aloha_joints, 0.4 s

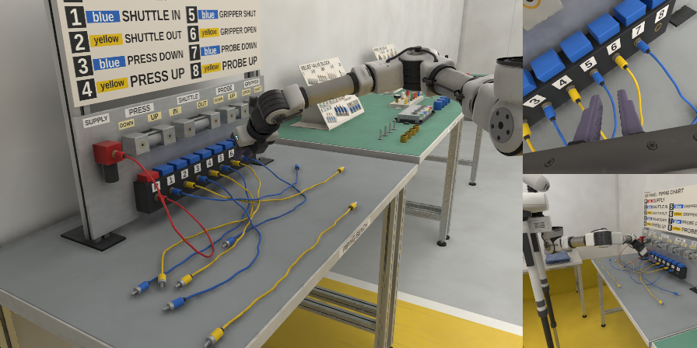R joints 51 100 -101 98 -128 68 86, 909 -97 128, 64 -31 -70, -44 -90 0, 22. Torso joints 682. Base. Camera 231 880 488, 50 -80 -33, -85 -53 -3
[0.885, 1.741, -1.766, 1.705, -2.236, 1.184, 1.497, 0.20, 0.682, 0.000, 0.000, 0.000]

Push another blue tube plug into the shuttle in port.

[0.975, 1.731, -1.800, 1.648, -2.242, 1.208, 1.551, 0.20, 0.682, 0.000, 0.000, 0.000]
